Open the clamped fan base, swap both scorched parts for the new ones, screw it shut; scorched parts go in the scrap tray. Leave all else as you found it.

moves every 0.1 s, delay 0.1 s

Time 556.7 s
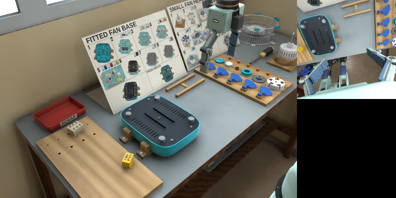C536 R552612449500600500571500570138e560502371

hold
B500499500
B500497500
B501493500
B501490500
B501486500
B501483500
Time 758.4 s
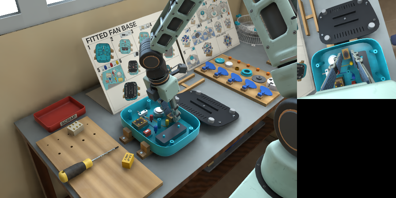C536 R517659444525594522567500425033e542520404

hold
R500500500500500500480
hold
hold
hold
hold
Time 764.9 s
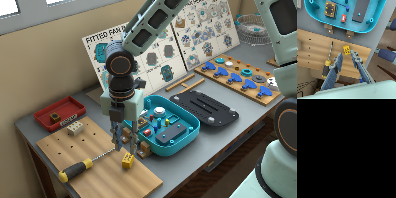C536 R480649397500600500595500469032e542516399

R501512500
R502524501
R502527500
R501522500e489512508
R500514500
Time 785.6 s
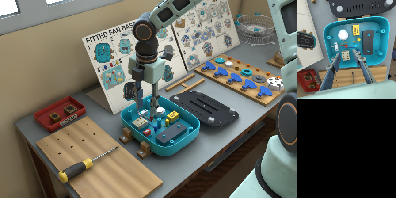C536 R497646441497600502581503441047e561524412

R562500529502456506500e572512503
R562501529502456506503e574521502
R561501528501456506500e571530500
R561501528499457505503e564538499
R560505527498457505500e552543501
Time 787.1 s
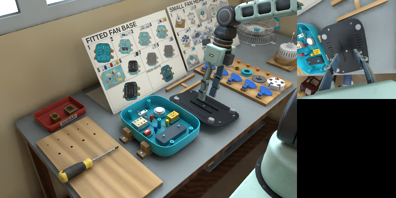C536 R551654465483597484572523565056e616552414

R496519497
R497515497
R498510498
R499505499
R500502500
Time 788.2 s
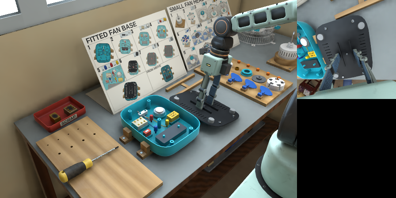C536 R549661464483597484572523565045e615555416

hold
hold
hold
hold
R500497500
R500491500
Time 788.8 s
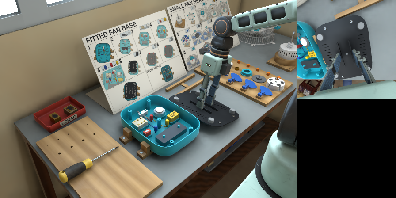C536 R549661463483597484572523565045e615555416

R500481500e503492495
R499472499e503487493
R495462497501500499500e499478492
R487458492e494472491
R473470483503500497500e486473495
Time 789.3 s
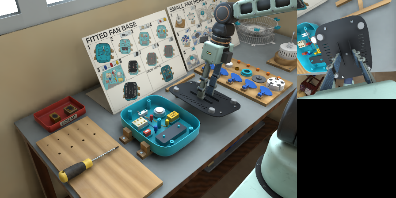C536 R548647463484598486572522565045e615549413

R461487475504500496500e478476500
R454497470504500495500e470478504
R454499470504500495500e466481506
R455499471504500496500e463483506
R455500470504500496500e460484505
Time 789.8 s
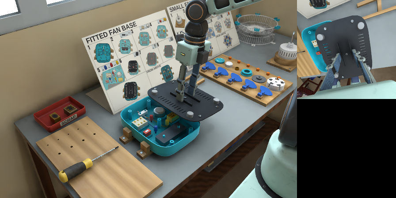C536 R526641449492599493574510566045e602536413

R455501470505500496500e457487505
R458503472504500496500e456491505
R473510482502500497500e469500506
R486517491501500499500e482507507
R496514498
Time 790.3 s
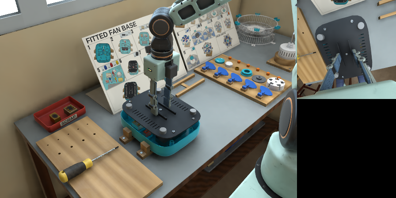C536 R506645436501600500575500567045e580530416

R500507500
hold
R501501500
R500500500
hold
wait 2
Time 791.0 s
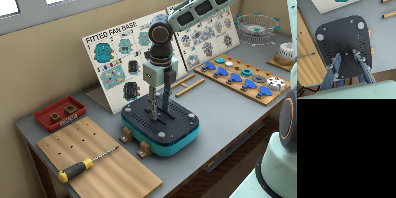C536 R506648436500600500575500567045e579532418

hold
R500499500500499499500
hold
R500500500
hold
R500500500
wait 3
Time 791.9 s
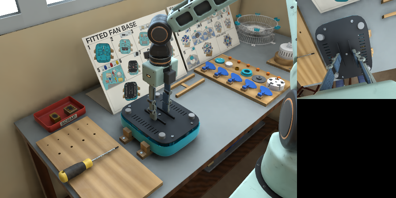C536 R506648436501600500574500567045e578532418

R500500500
hold
R500501500
R501501500
R500500501
R499499500
hold
R499500498
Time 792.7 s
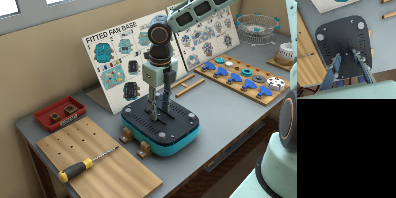C536 R506649436501600500574500567045e578533418

R501500499
hold
R502499501
R501499501
hold
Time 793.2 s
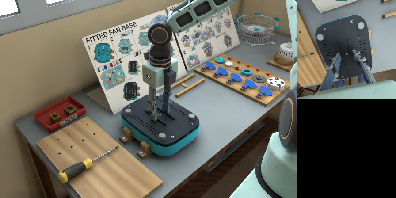C536 R506649436501600500574500567045e578533418

hold
R499500500
R498501500
hold
R500500499
R501499498
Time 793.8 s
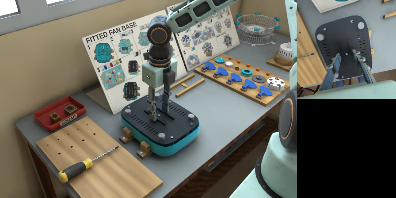C536 R506649436501600500574500567045e578533419

R502499499
R501499501
R501500502
R499500501
hold
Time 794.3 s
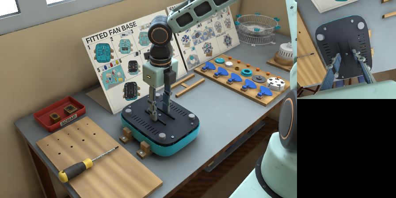C536 R506649436501600500574500567045e578533418

R499499499
hold
R500500499
R501500499
R501500500
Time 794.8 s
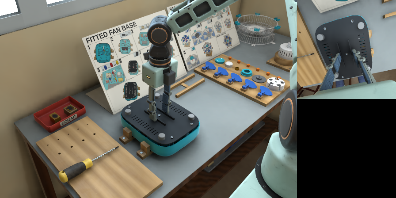C536 R506649436501600500574500567045e578533418

R501499501
R500499501
hold
hold
hold
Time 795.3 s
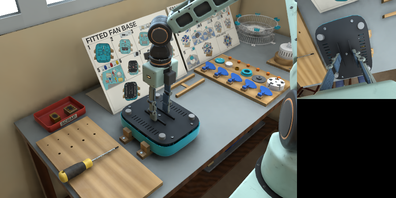C536 R506649436501600500574500567045e578533418

hold
hold
hold
hold
hold
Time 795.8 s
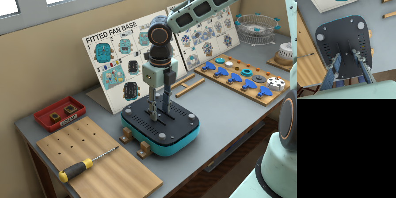C536 R506649436501600500574500567045e578533418

R500500500500500500508
hold
R500504500
R500511500e499507505
R500511499e499508505
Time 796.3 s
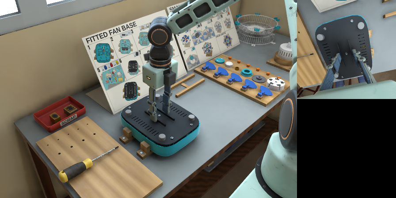C536 R506651436501600500574500567045e578533419

R499504500
R500500500
hold
hold
R500499500500500500511
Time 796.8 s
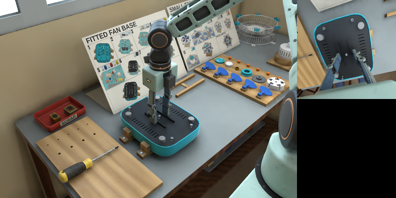C536 R506652436501600500574500567045e577535420

hold
hold
hold
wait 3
R500500499e494491495
Re482479487
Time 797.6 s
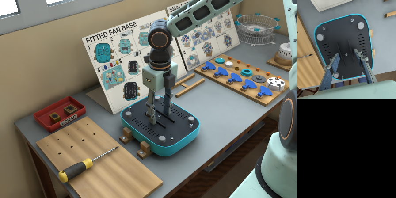C536 R506652436501600500574500567057e577535420

Re474472482
Re471473480
R500500500e471476480
Re472480481
Re473484482
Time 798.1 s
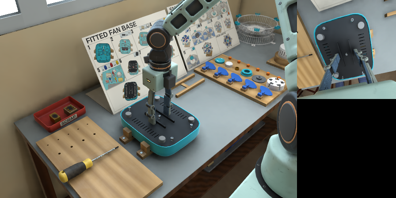C536 R506652436501600500574500567057e562520409

Re473486481
Re474489482
Re476491483
Re476492484
R500500499e477494484
